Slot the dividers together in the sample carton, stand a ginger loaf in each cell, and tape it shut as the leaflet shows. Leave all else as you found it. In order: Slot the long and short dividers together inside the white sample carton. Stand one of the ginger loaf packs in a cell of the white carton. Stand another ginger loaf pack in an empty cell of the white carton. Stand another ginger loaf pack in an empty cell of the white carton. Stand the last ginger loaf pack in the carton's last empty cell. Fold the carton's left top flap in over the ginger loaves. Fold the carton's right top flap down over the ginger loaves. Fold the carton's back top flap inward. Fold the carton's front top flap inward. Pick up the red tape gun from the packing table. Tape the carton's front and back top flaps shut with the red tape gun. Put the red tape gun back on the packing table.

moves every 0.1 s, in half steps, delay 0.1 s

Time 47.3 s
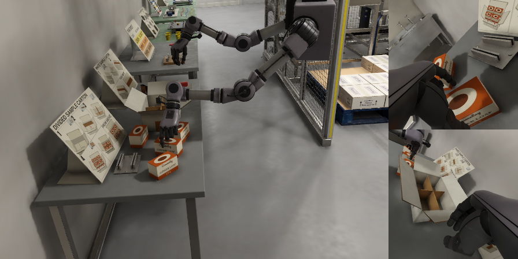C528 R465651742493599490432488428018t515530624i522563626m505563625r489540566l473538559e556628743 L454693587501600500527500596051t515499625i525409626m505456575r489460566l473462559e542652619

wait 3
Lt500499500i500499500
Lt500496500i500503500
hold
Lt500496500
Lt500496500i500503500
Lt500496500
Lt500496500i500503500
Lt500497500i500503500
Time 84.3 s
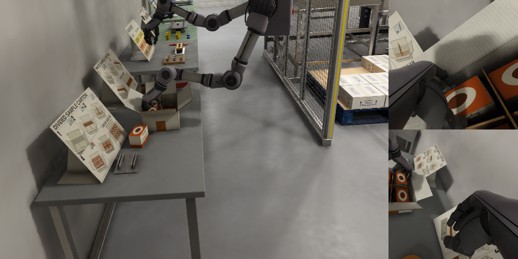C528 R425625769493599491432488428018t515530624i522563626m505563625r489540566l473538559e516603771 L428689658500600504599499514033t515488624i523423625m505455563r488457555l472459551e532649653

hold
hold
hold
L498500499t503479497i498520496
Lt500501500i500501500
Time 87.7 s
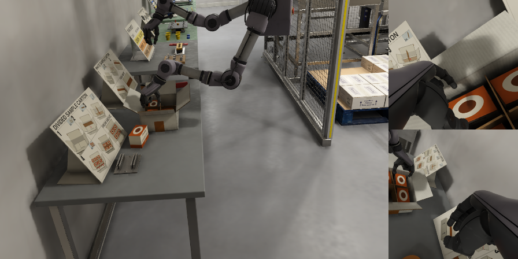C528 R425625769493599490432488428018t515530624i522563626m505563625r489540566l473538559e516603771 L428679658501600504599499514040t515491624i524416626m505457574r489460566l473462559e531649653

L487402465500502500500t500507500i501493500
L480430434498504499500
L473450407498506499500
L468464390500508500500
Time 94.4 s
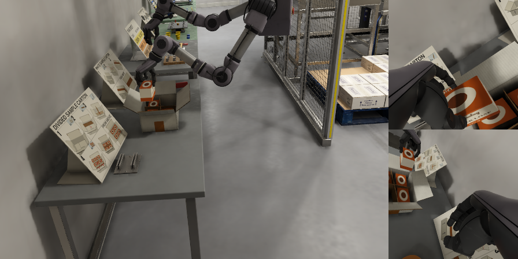C528 R425625769493599491432488428018t515530624i522563626m505563625r489540566l473538559e516602771 L428649654500600500599500510033t514487625i523422625m505455563r488457555l472460551e521644649

L522568537
L509548514
hold
hold
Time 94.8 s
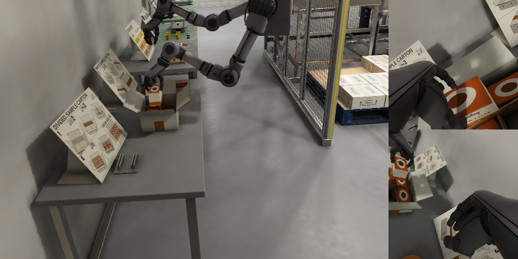C528 R425625769493599490432488428018t515530624i522563626m505563625r489540566l473538559e516603771 L434660663500600499599500514033t515487625i523422625m505455563r488457555l472460551e530648660

hold
hold
B498491500
B496476500
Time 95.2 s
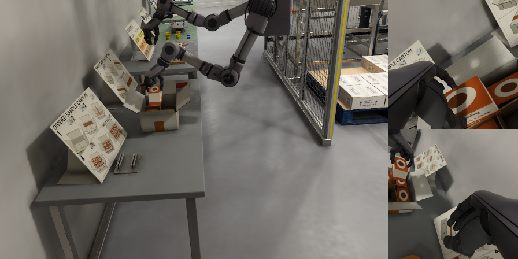C528 R425625769493599490432488428018t515530624i522563626m505563625r489540566l473538559e516603771 L434660663500600499599500514033t515487625i523422625m505455563r488457555l472460551e530648661

B493461500
B492452499
B491449500
B492453500
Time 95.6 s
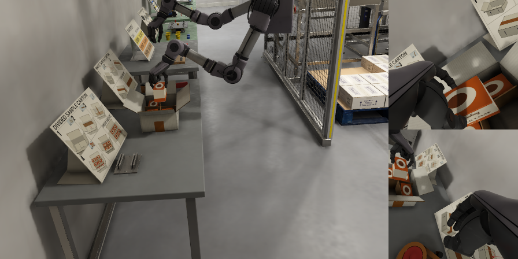C528 R431625783493599491431488428018t515530624i522563626m505563625r489540566l473538559e522603784 L440660677500600499599500513033t514487625i523422625m505455563r488457555l472460551e536648674

B494465500
B497480500
hold
L496496492
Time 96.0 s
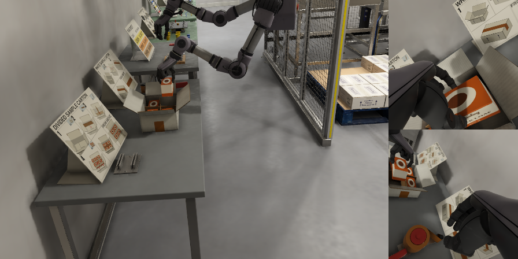C528 R438625799493599491431488428018t515530624i522563626m505563625r489540566l473538559e529603799 L448661693500600499599500514033t515487625i523422625m505455563r488457555l472460551e543648689

hold
hold
hold
hold
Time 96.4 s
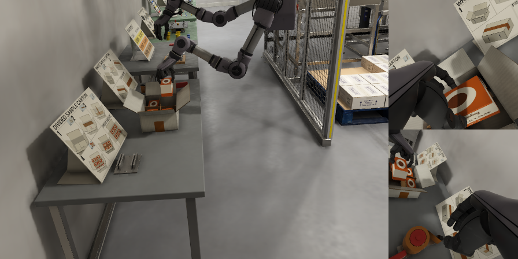C528 R437625797493599490432488428018t515530624i522563626m505563625r489540566l473538559e528603799 L447660691500600499599500514033t515487625i523422625m505455563r488457555l472460551e543648688

Lt508460488
hold
hold
L500528497506500499500
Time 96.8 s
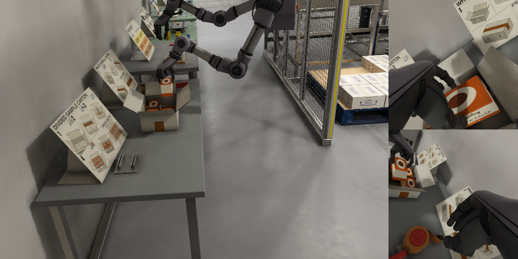C528 R437625797493599490432488428018t515530624i522563626m505563625r489540566l473538559e528603799 L447660691500600499599500514033t516487625i523422625m505455563r488457555l472460551e543648688

L501558496510502497500
L502566497507502498500
L500560500
L497558500t505460488
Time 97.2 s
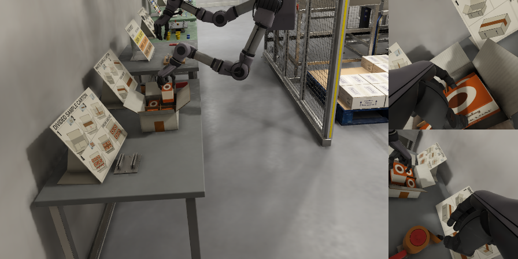C528 R437625797493599490432488428018t515530624i522563626m505563625r489540566l473538559e529603799 L447670691502600504599498513033t517487625i523422625m505455563r488457555l472460551e546650685

L497562500
L497558500
L497550500
L497540500
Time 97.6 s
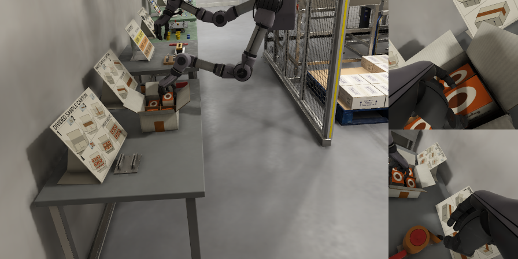C528 R437625797493599491432488428018t515530624i522563626m505563625r489540566l473538559e529603799 L447683691502600504599498513033t516487625i523422625m505455563r488457555l472460551e549651685

L500530500
L500518500
hold
hold
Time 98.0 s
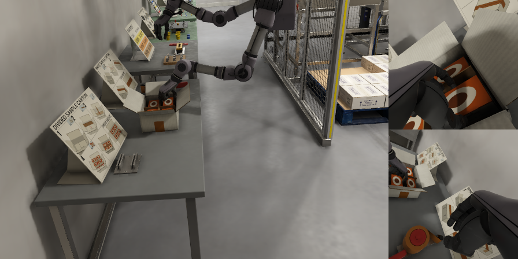C528 R437625797493599491432488428018t515530624i522563626m505563625r489540566l473538559e529603799 L446690691502600504599498513033t516487625i523422625m505455563r488457555l472460551e550651685

hold
L500500500t502479497i498520496
Lt500501500i500501500
Li500499500
hold
Lt501500500
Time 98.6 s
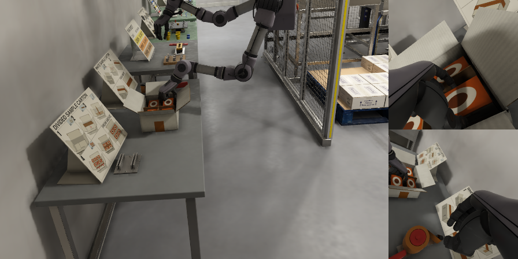C528 R437625797493599490432488428018t515530624i522563626m505563625r489540566l473538559e529603799 L446691691502600504599498513036t515489625i523420626m505455563r488457555l472460551e550651685

Lt501501500i500500499
Lt501503500i500498500
Lt501504499
Lt500497499i500504500m500501511r500503510l501502508
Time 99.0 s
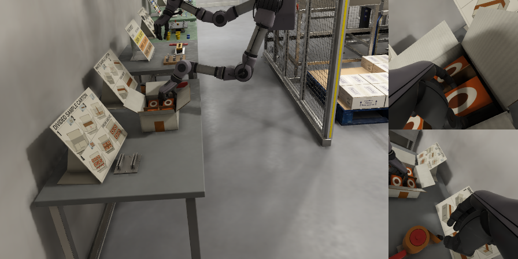C528 R437625797493599490432488428018t515530624i522563626m505563625r489540566l473538559e529603799 L446691691501600504599498513037t516489625i524419625m505455563r488457555l472460551e550651685

Lt499492499i499509499m500501509r500503509l501502506
Lt500488499i499513499m500500504r500501504l500501502
Lt500491499i499509499m500499497r500499497
Lt501498500i500502500m500500497r500500497
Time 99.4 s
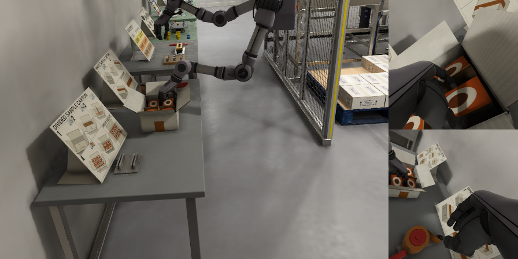C528 R437625798493599491432488428018t515530624i522563626m505563625r489540566l473538559e529603799 L446691691501600504599498513034t515488624i524420625m505456571r489460563l473462557e550651685

Lt501501500i500499500m500501500l500500501
Lt501502500i500499500l500500501
Lt501502500i500499500
Lt500503500i500498500
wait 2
Lt501503500
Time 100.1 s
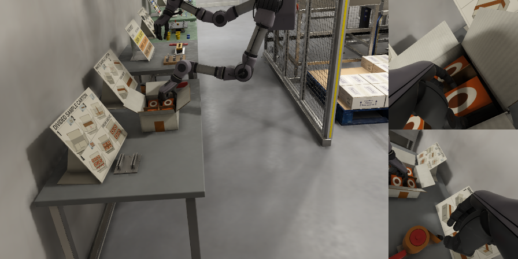C528 R437625797493599490432488428018t515530624i522563626m505563625r489540566l473538559e529603799 L446691691501600504599498513036t515489625i524418626m505457569r489460560l473462556e550651685

Lt501504500i500498500
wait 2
L502484501
L502466501t501505499
L500448500i500498500
L501444498t500502500i500500499r500500501
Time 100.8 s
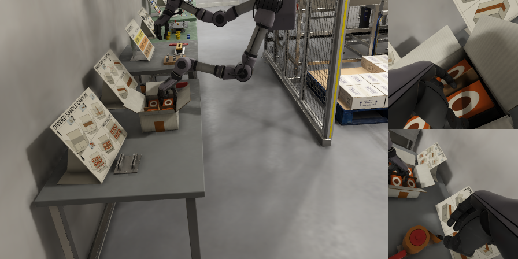C528 R437625797493599490432488428018t515530624i522563626m505563625r489540566l473538559e529603799 L446686691501600504599498513040t516492624i524416626m505457569r489460560l473462556e550651685

L500462500t499498500i500501500m500500503r500500503l500500502
L500488500m500500504r500500504
Lt499498500r500500504l500501503
Lm500499502
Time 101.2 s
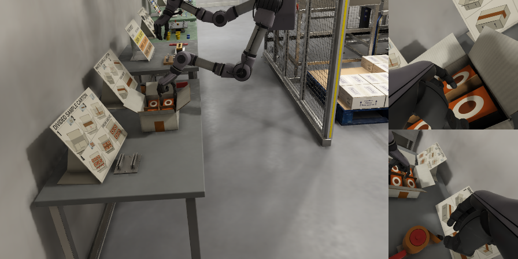C528 R437625798493599490432488428018t515530624i522563626m505563625r489540566l473538559e529603799 L446679691501600504599498513039t516491624i524417625m505457572r489460564l473462558e548651685

L498492499t499502500i500498500
L498452499t500505500i501495500r500500501
L499412492503498500500
L497410468507494498500
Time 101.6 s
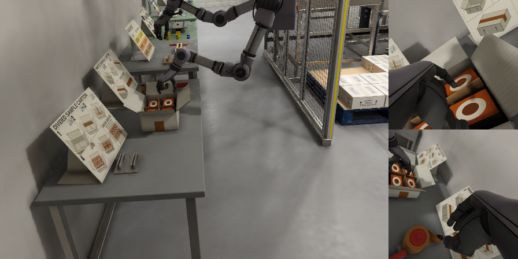C528 R437625798493599490432488428018t515530624i522563626m505563625r489540566l473538559e529603799 L446672691501600504599498513044t515494624i524414626m505456574r489460566l473463559e547650685

L497428438512492497500
L495448408518488496500
L494464390524486495500
L495470381525484494500
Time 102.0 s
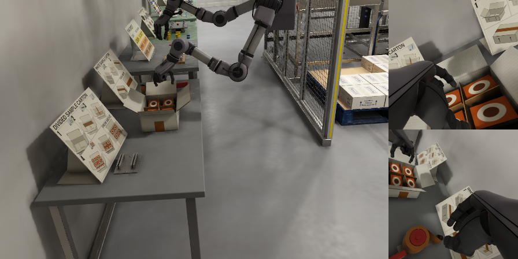C528 R437625798493599490432488428018t515530624i522563626m505563625r489540566l473538559e529603799 L445658676502599515598495520047t515496624i524412626m505456574r489460566l473463559e541646669

L494474380525484494500
L493486381526484495500
L494498382525484497500
L496510384525482497500
